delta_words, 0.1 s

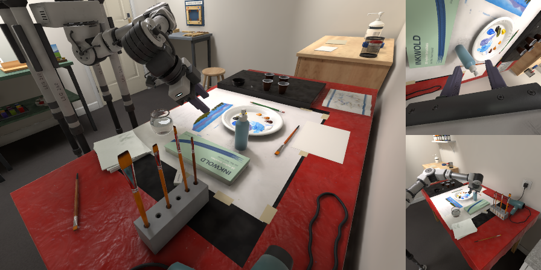R -6 237 517, 55 77 33, -1 -39 92, 46. Base. Camera 417, -2 56 83, 100 4 0

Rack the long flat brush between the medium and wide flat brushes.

R right 13 up 5 away 20 tipnear 8 ccw 18 tipright 5
